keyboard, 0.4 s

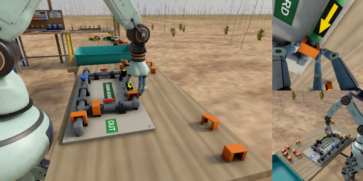R 8 320 642, 1 100 -1, 97 -1 23, 29, tips 0 -56 146, 5 4 147, -5 4 147. Base. Camera 1197, 0 43 90, 100 1 0

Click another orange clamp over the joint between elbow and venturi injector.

> d1 f19 z17 index -1 1 0
